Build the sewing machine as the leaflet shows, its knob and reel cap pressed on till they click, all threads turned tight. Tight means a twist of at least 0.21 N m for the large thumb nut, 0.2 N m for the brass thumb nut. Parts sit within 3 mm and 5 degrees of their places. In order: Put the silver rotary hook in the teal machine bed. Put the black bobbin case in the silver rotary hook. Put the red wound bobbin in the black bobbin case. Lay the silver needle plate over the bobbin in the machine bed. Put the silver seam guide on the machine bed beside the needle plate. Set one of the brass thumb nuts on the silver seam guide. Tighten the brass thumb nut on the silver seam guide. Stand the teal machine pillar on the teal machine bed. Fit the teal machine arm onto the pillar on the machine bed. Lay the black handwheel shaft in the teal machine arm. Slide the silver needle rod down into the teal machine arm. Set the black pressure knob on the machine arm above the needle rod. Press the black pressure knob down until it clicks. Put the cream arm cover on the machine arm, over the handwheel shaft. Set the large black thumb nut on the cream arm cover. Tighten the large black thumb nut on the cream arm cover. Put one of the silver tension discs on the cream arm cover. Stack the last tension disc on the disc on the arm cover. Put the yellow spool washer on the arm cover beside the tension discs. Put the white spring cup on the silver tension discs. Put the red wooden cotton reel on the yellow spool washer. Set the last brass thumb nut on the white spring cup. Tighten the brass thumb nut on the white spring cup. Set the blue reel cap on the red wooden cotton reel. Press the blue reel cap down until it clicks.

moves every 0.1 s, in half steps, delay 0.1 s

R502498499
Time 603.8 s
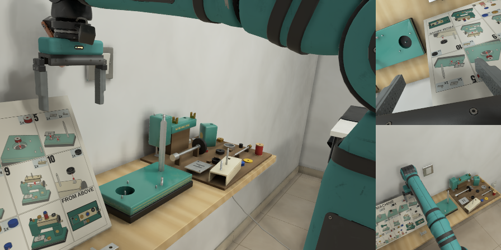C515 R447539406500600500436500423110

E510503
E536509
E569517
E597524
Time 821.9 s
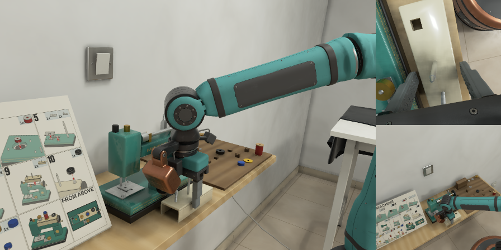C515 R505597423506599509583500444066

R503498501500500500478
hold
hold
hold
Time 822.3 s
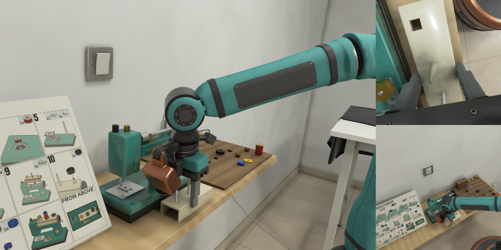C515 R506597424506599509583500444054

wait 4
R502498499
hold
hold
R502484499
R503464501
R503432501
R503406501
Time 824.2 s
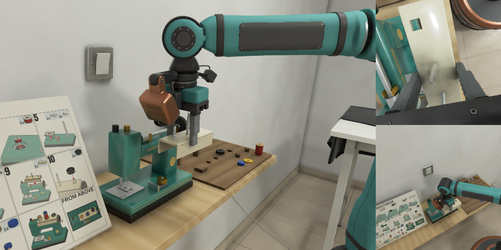C515 R500555427506599508583500444054

R417424559
R417440559
R432464549
R450482537
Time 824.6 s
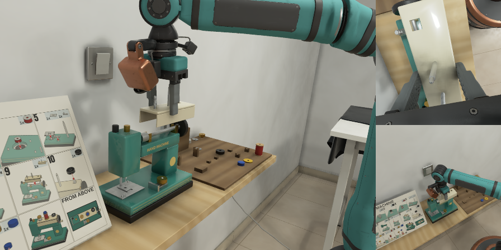C515 R486543436506599508583500444054

R471492522
R488496511
hold
hold
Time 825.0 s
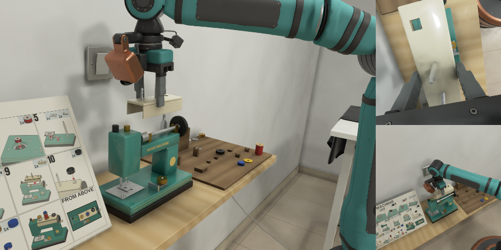C515 R481542440506599508583500444054

hold
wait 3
R503510501
R503524501
R503538501
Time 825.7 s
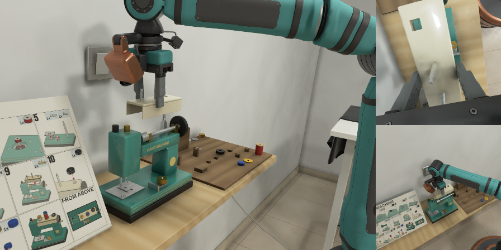C515 R481543440506599509583500444054

R503544501
R506542501
R506532501
R504524499
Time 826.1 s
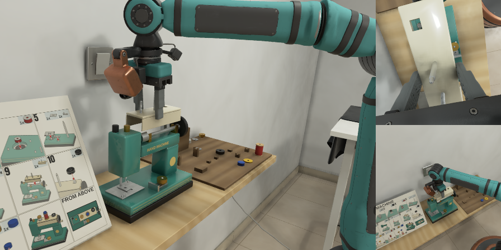C515 R481551440506599509583500444054

R503518501
R503522501
R503526501
R503526501
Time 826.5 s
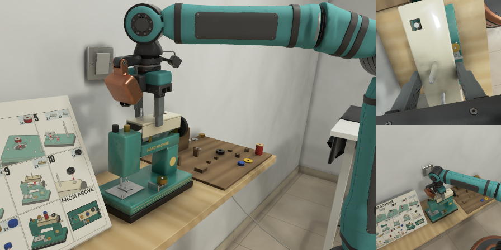C515 R481555440506599509583500444054

R503520501
R503512501
hold
hold
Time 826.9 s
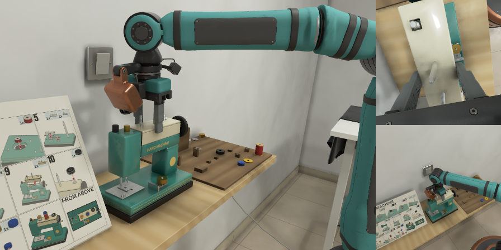C515 R481558440506599509583500444054

hold
R503498501500498500510
R503498501500498500506
hold
hold
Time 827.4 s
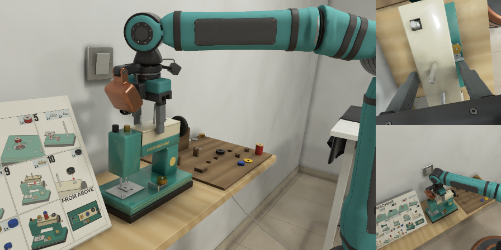C515 R481558440506599509583500444060

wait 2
R503480501
R503462501
R503438501
R504422502
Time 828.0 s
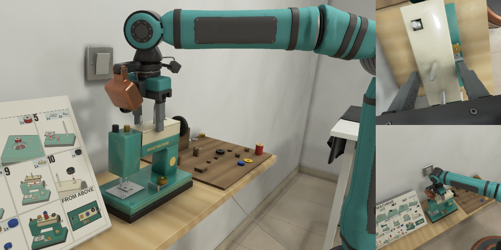C515 R481555440506599509583500444060

R513410513
R524416529
R544452559
R561496584500502500484
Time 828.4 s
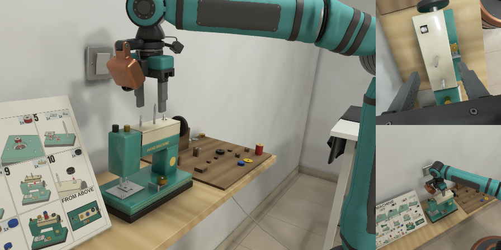C515 R483542443506599509583500444060

R573532603
R577550607500498500500
R577556607498490501500
R577560607497480502500
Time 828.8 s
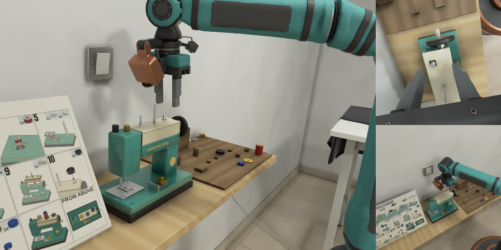C515 R492546457506600508583500444044

R577560607497472502500
R575562607498464504500
R576562607496460505500
R575562606495458503500
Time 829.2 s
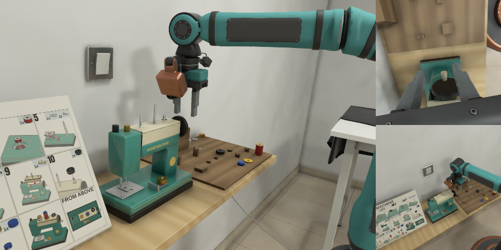C515 R504556474504600506590500456044

R576562607494458502500
R575562605494458502500
R576562605494458502500
R575562606496460501500
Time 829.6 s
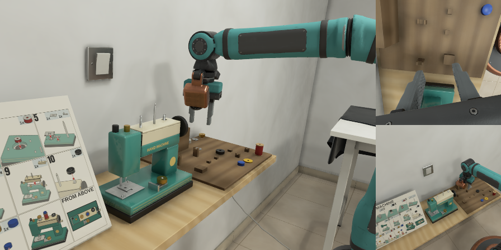C515 R516566491501600503598500478044

R576566605496468501500
R573568603498476500500
R568574594
R558576582500492498500
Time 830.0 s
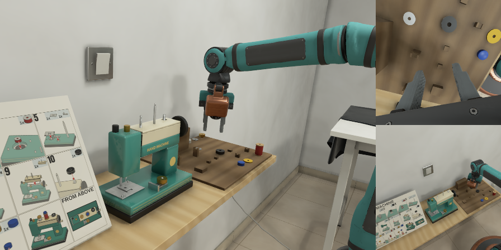C515 R528577508499600500600501497044

R542570560
R528558538
R514538518502500500500
hold
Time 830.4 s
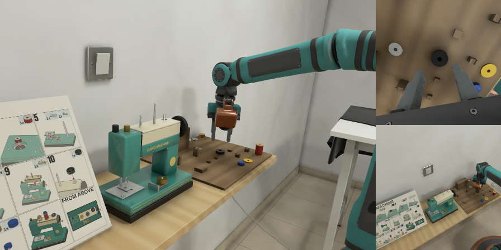C515 R536589520500600499600500501044

hold
hold
hold
hold
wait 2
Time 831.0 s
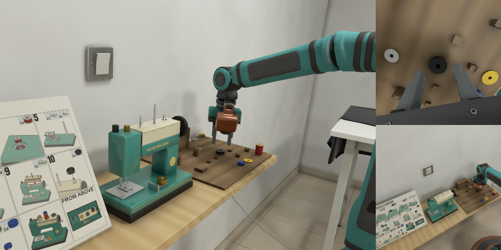C515 R537591521500600500600500501044

R500498498
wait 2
R500508498
R500520498
R500534498
R500540498
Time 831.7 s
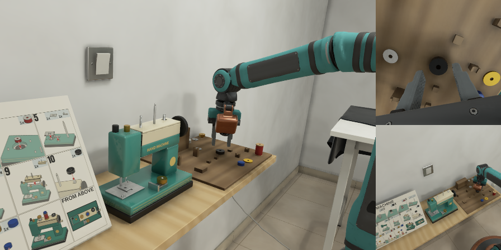C515 R537593521500600500600500501044

R502536498
R502528498
R502516498
hold
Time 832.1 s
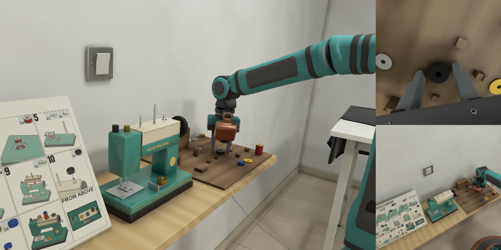C515 R537599520500600500600500501044

hold
hold
R500498498500500500475
hold
hold
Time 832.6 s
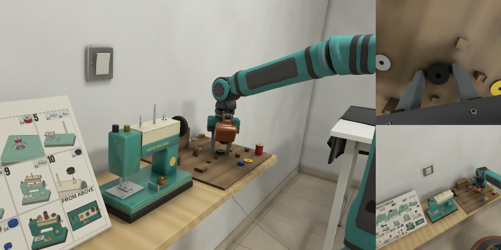C515 R537600520500600500600500501041

hold
hold
R502498500
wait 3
R500482498
R496462492
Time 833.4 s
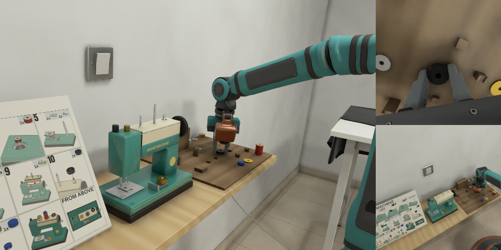C515 R537600520500600500600500501031

R484436474
R468420454500498500500
R450412432500496500500
R439408418
